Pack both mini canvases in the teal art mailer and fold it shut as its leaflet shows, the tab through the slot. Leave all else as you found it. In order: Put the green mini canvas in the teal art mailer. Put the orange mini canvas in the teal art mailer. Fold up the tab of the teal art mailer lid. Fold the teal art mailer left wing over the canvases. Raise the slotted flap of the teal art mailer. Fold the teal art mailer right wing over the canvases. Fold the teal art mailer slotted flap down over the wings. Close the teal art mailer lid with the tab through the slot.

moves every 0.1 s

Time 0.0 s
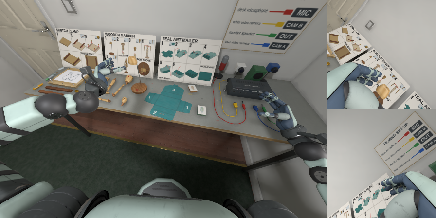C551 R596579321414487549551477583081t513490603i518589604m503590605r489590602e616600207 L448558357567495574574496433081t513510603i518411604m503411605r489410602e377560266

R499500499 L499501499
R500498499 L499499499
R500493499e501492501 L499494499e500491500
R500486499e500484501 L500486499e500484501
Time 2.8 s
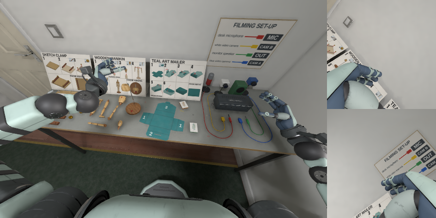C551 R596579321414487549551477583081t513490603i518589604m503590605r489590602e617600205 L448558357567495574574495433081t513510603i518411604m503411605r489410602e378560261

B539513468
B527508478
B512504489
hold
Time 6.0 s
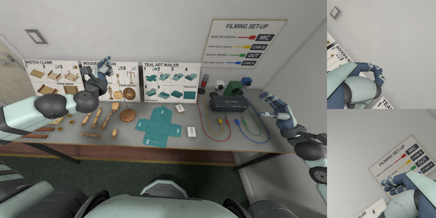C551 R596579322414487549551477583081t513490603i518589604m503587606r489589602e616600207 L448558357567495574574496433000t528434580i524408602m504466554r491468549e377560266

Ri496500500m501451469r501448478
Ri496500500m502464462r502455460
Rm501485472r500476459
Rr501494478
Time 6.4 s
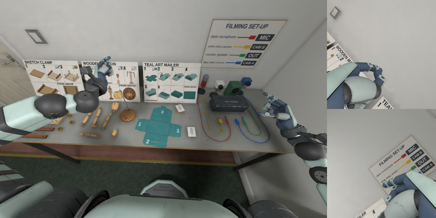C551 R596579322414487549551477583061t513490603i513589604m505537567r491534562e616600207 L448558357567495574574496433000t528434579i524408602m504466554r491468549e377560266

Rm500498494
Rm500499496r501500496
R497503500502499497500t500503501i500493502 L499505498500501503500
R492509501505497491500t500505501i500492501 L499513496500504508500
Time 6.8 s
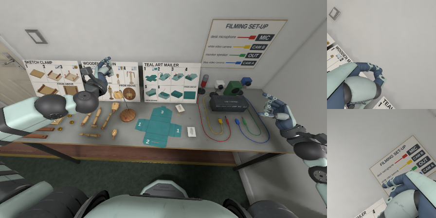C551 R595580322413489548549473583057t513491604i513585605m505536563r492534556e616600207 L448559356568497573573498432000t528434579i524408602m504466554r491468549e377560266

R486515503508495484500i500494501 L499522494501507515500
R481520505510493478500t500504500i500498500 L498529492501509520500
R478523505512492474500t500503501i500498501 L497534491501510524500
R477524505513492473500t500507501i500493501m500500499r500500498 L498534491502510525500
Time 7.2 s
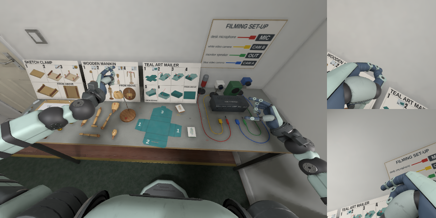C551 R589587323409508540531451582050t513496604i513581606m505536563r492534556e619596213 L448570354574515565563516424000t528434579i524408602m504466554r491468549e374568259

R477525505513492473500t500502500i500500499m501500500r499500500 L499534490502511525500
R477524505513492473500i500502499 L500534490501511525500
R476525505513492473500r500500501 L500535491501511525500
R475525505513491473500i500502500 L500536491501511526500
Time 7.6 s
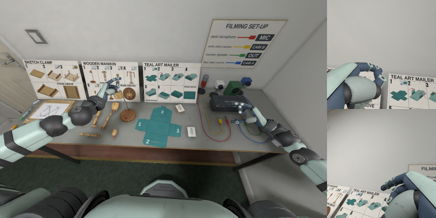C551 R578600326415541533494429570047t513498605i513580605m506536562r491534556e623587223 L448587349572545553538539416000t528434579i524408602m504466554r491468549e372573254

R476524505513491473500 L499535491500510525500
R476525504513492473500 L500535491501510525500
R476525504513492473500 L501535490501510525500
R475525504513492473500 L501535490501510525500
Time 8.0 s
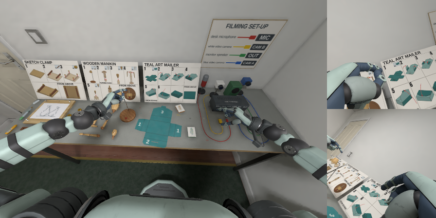C551 R568611329432565534457427553048t513498605i513581605m506536562r492534556e625579233 L448602345558569544508548413000t528434579i524408602m504466554r491468549e372574253

R475525504513492472500 L501536490500511525500
R475526504513492473500 L501536491500511525500
R475526504513491473500 L502535491501511525500
R475526503513491473500 L502536491501510525500
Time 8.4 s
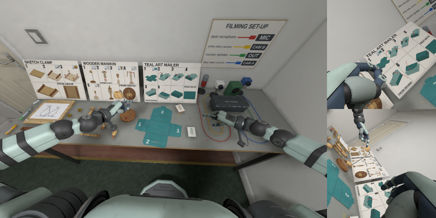C551 R558622331457580541425443533048t513498605i513581605m506536562r492534556e624572244 L448618342535586537477546414000t528434579i524408602m504466554r491468549e373573256

R475526503513492473500 L502536490501510525500
R475527503513492472500 L502536490501511525500
R475527502513492473500 L501538491501510525500
R475527502513492473500 L500543493501510524500e510500527
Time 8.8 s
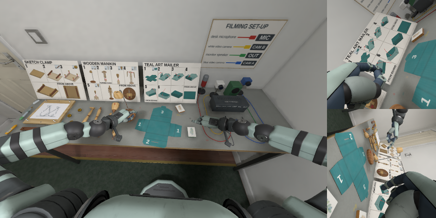C551 R549634333484583553405473515048t513498605i513581605m506536562r492534556e620565258 L448634338507594534450533420000t528434579i524408602m504466554r491468549e375571264

R476530502513492475500 L499545497500508520500
R479533500511493478500 L497544504500505512500
R484534496508495484500 L496538509501502505500
R491532494504498492500 L495532508
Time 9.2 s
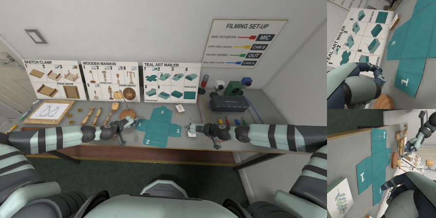C551 R541647333502577564400500504048t513498605i513581605m506536562r492534556e612563274 L446651340494594535440524424000t528434579i524408602m504466554r491468549e380574274

R498524494 L497521506
R501512495 L499510502500500500500
hold
hold
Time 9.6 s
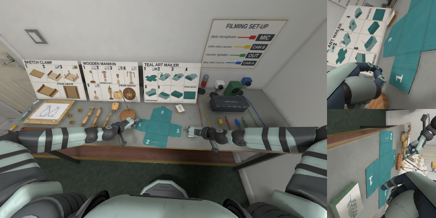C551 R541652332503577564400500504048t513498605i513581605m506536562r492534556e610567277 L445655341494594534440524424000t528434579i524408602m504466554r491468549e382576277

hold
R500502500
R501503501
R502505502
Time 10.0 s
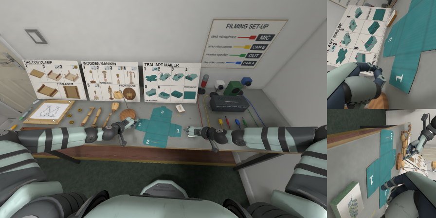C551 R541652332503577564400500504048t513498605i513581605m506536562r492534556e610567277 L445655342494594534440524424000t528434579i524408602m504466554r491468549e382576277

R502506502
R502506501
R502505501
R502505502
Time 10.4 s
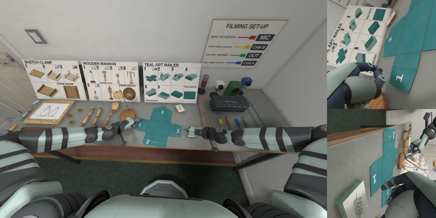C551 R542654334503577564400500504048t513498605i513581605m506536562r492534556e610568278 L445655342494594534440524424000t528434579i524408602m504466554r491468549e382576277

R502506502
R502506502
R502506501
R502505502
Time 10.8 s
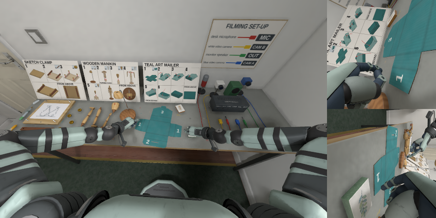C551 R543656335503577564400500504048t513498605i513581605m506536562r492534556e609569279 L445655342494594534440524424000t528434579i524408602m504466554r491468549e382576277

R502505502
R502506502
R502506501
R501506500
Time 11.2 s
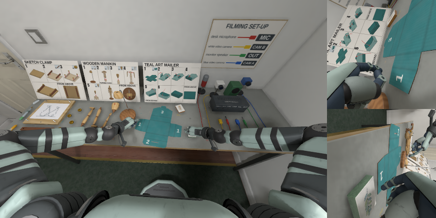C551 R544659336503577564400500504048t513498605i513581605m506536562r492534556e609571279 L445655342494594534440524424000t528434579i524408602m504466554r491468549e382576277

R500505500
R500506499
R500506499
R500506499
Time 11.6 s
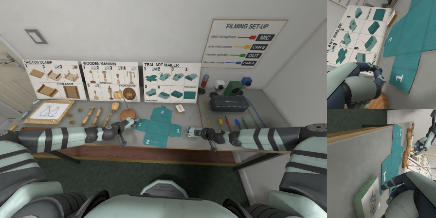C551 R544661336503577564400500504048t513498605i513581605m506536562r492534556e608572280 L445655342494594534440524424000t528434579i524408602m504466554r491468549e382576277

R500505499
R500505499
R500506499
R500506499
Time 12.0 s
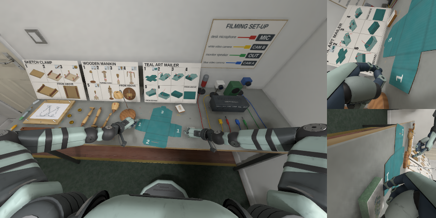C551 R543663336503577564400500504048t512498604i513581605m506536562r492534556e607573281 L445655342494594534440524424000t528434579i524408602m504466554r491468549e382576277

R501505499
R501500499
hold
hold
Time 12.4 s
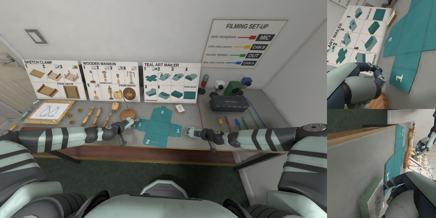C551 R544663336503577564400500504049t512497604i513581605m506536562r492534556e607573281 L445655342494594534440524424000t528434579i524408602m504466554r491468549e382576277

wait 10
Rt500504500i500496500
Rt500507500i500492500
Rt500510500i500490500
Rt500511500i500490500
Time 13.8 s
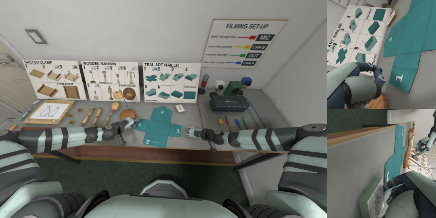C551 R544663336503577564400500504041t512502604i513575605m506536562r492534556e607573281 L445655342494594534440524424000t528434579i524408602m504466554r491468549e382576277

Rt500511500i500495500
Ri500495500
Rt501499500
Rt501504500i501490500m500500498r500500498
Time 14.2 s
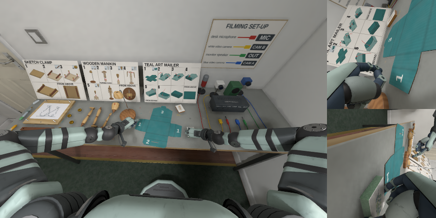C551 R544663336503577564400500504031t512510605i512569605m506536562r492534556e607573281 L445655342494594534440524424000t528434579i524408602m504466554r491468549e382576277

Rt501510499i501485498m500500497
Rt501513499r500500497
Rt501516498i501485498m500500497
Rr500500498
Rm500500497r500500498
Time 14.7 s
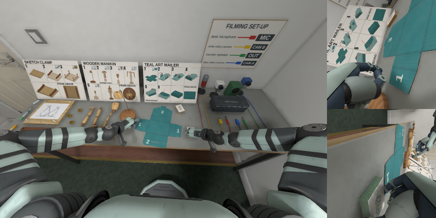C551 R544663336503577564400500504029t512509604i512567605m506536557r492534552e607573281 L445655342494594534440524424000t528434579i524408602m504466554r491468549e382576277

Rr500500498
R500501499
R499494499m500500497r500500498
R497482500
R487476502500501500500
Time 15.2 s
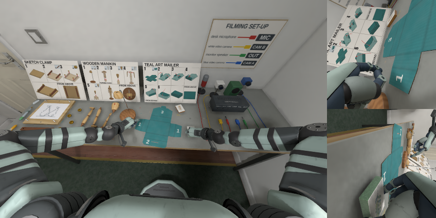C551 R543661336503577564400500504029t512510604i512567605m506536555r492534550e608571280 L445655341494594534440524424000t528434579i524408602m504466554r491468549e382576277

R471479504500502500500m500501499r500501498
R457486507500503500500
R451493509500503499500
R450498509500504499500e464501530
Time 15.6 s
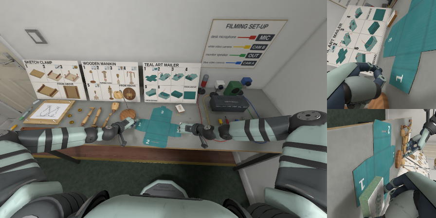C551 R530653338505577564400500507030t512510604i512567605m506537553r492535548e598567289 L445655342494594534440524424000t528434579i524408602m504466554r491468549e382576277

R449500508501504500500t500515498i502484497m500501499r500501499
R450500508501504501500
R451499508500504500500
R450500508500504500500
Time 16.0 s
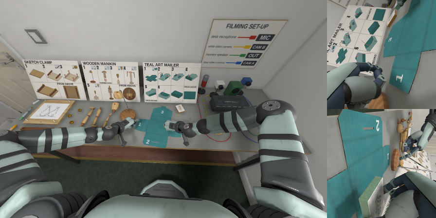C551 R506652343509577564401500514030t512509604i512566605m506538552r492536547e580569300 L445655341494594534440524424000t528434579i524408602m504466554r491468549e382576277

R450500509501504500500e453506516
R453502508501503500500e456509512
R460506507500502500500e462511508
R468511505500502500500
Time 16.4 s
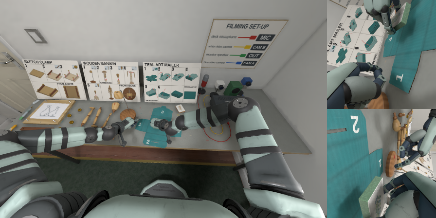C551 R488653346512576563402500518031t511509604i512566605m506538552r492536547e562572306 L446655341494594534440524424000t528434579i524408602m504466554r491468549e382575277

R479515503
R488513501
R495507500
hold
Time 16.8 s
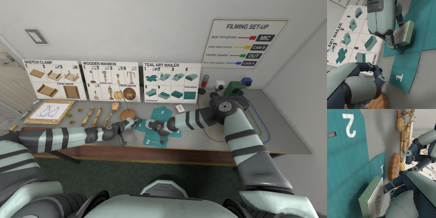C551 R480658348513577563402500520031t511509604i512566605m506538552r492536547e555577306 L446655341494594534440524424000t528434579i524408602m504466554r491468549e382576277

hold
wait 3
R502501500
hold
hold
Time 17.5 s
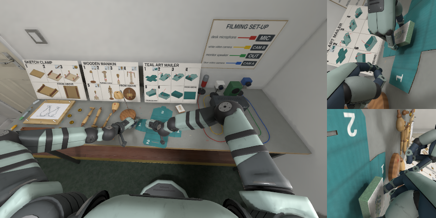C551 R480658348513576563402500520031t511509604i512566605m506538552r492536547e555577306 L446655341494594534440524424000t528434579i524408602m504466554r491468549e382576277

R501500499
hold
R501503499
R500509498
R500512498
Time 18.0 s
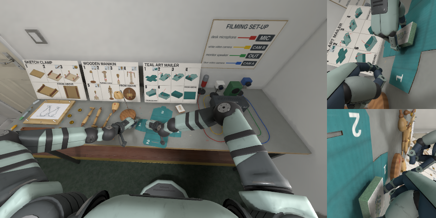C551 R480660348513576563402500520031t511509604i512566605m506538552r492536547e554578306 L446655341494594534440524424000t528434579i524408602m504466554r491468549e382576277

R499510498
R500507499
hold
hold
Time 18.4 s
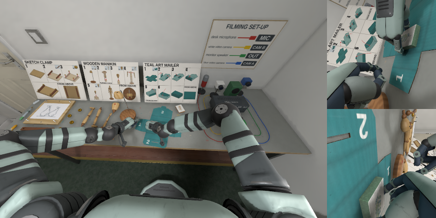C551 R479663348513576563402500520031t511509604i512566605m506538552r492536547e553580306 L446655341494594534440524424000t528434579i524408602m504466554r491468549e382576277

hold
Rt500508500i501493500
Rt500501500i501500500
Rt500499500i500501500
R501501499
Rt500499500i500501500
Ri500502500
Rt500496500i500506500
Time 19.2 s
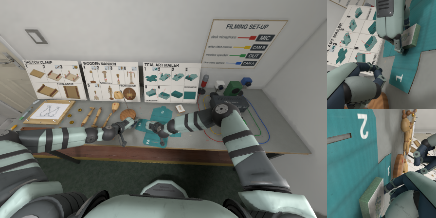C551 R480663348513576563402500520034t511506604i511567605m506538552r492536547e553580306 L446655341494594534440524424000t528434579i524408602m504466554r491468549e382576277

Rt501493500i501512500m500499504r500499504
Rt501491500i502516500m500498506r500498505
Rt501494500i502513499m500499507r500498505
Rt501498500m499500505r500499505
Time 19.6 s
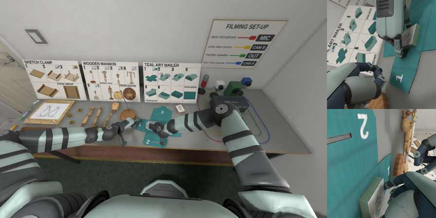C551 R480663348513576563402500520050t512497604i513584605m506536558r492534551e553580306 L446655341494594534440524424000t528434579i524408602m504466554r491468549e382576277

Rm499500504r500500504
Rt500504500i500495501
Rt500509501i500488502m500500499r500501499
R501500499t500509501i500488502m501500497r500500497
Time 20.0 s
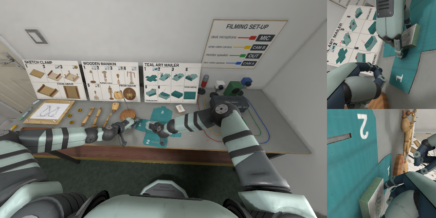C551 R480663348513576563402500520045t512501605i513581605m505536561r492534555e553580306 L446655341494594534440524424000t528434579i524408602m504466554r491468549e382576277

R501500500t500504501i500493501
R502496500t500499500i500499500m500500497r500500498
R502488500500499500500t500497500i500501500r500501498e506493500
R506481504500497500500t500493499i500506499m500500504r500500504
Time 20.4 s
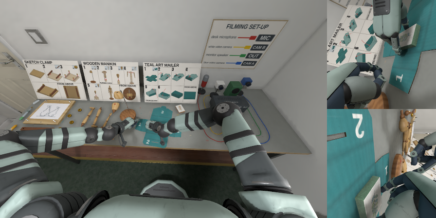C551 R480661348513576563402500520039t512504605i513575606m505537558r492534552e554578306 L446655341494594534440524424000t528434579i524408602m504466554r491468549e382576277

R516480512500494500500m500500505
R527484522500491500500
R536492529500489500500r500500501
R541497534500487501500
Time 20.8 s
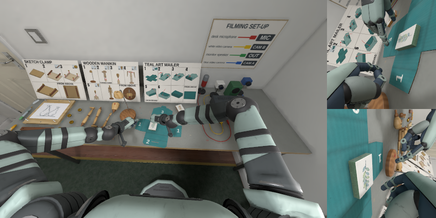C551 R489653356505576564400501508048t513498605i513581605m505537562r492534556e564571306 L446655341494594534440525424000t528434579i524408602m504466554r491468549e382575277

R542499535500486501500
R541499535500486500500e519506496
R540498534500486500500
R540499534500486501500 L501504500
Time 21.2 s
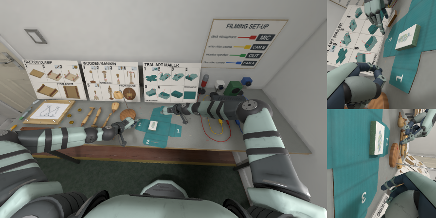C551 R506652371492576564401501487048t513498605i513581605m505537562r492534556e572573303 L445655341494594534440524424000t528434579i524408602m504466554r491468549e382576276

R541499535500486501500 L502510502
R539501530500487500500 L504514503
R537504522500490500500 L504517505
R533507512500494500500 L504516504
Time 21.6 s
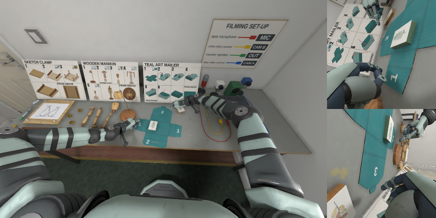C551 R522652384480576561405500469048t513498605i513581605m505537562r492534556e571582303 L446660343494594534440524424000t528434579i524408602m504466554r491468549e384578280

R527508502500497500500 L503514503
R518507497 L502509501
R509504497 L501505500
R502502498
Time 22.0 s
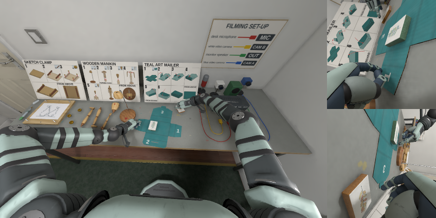C551 R530655385478576561406500466048t513498605i513581605m505537562r492534556e571587303 L447664344494594535440524424000t528434579i524408602m504466554r491468549e386580283

hold
hold
hold
L501500498
R500499498
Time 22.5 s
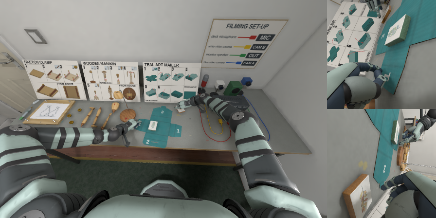C551 R530655385479576561406500467048t513498605i513581605m505537562r492534556e571587303 L447664344494594534440524424000t528434579i524408602m504466554r491468549e386580283

L501501498
hold
hold
hold
R500502498
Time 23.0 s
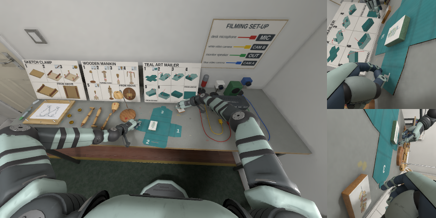C551 R530655385479576561406500467048t513498605i513581605m505537562r492534556e572587303 L447664344494594534440524424000t528434579i524408602m504466554r491468549e386580283

R500504498
R500505498 L500501499
R500505499 L500502499
R500506498
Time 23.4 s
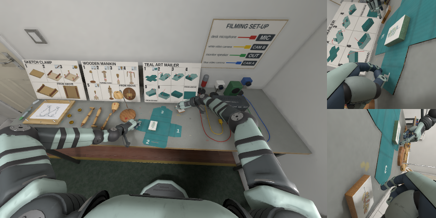C551 R530656385479576561406500467048t513498605i513581605m505537562r492534556e571589302 L447664344494594534440524424000t528434579i524408602m504466554r491468549e386580283

R500507498
R501506499 L501501498
R501506499
R501506498 L500502498
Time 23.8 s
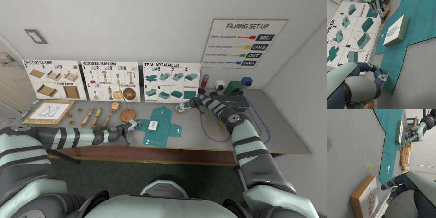C551 R530659385479576561406500467048t513498605i513581605m505537562r492534556e569591302 L447665344494594534440524424000t528434579i524408602m504466554r491468549e387580283

R500507498
R500506499
R500506498 L500501499
R501505498
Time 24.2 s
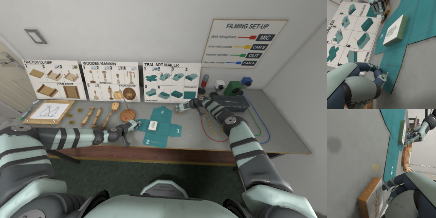C551 R530662385479577561406500466048t513498605i513581605m505537562r492534556e568594302 L447665344494594534440524424000t528434579i524408602m504466554r491468549e387580283

R501504498 L501503499
L501505499
R501500498 L501501499
hold
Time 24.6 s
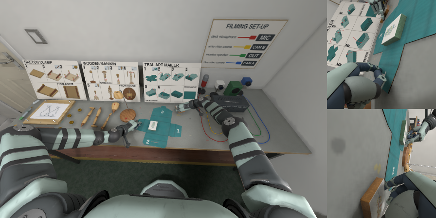C551 R530662385479576561406500466049t512498604i512581605m505537562r492534556e567595302 L447666344494594535440524424000t528434579i524408602m504466554r491468549e387581284

L500499499
R500500499
hold
hold
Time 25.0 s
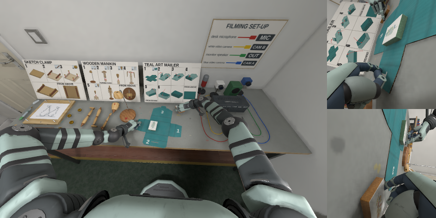C551 R530662385479576561406500467049t512497605i513581605m505537562r492534556e567595302 L447666344494594534440524424000t528434579i524408602m504466554r491468549e387580283

Ri500499500
Rt500504500i500495500
Rt500507500i500492500
Rt500510500i500490500
Rt500511500i500489500
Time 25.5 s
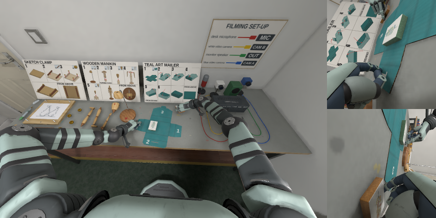C551 R530662385479576561406500467036t512505605i512572605m505537562r492534556e567595302 L447666344494594534440524424000t528434579i524408602m504466554r491468549e387580283

Rt501511500i500494500
Ri500495500
Rt501500500i501496500
Rt501505500i501490500m500500498r500500498
Rt502510499i502485498m500500497
Rt502513499r500500497
Rt502515498i502485497m500500497
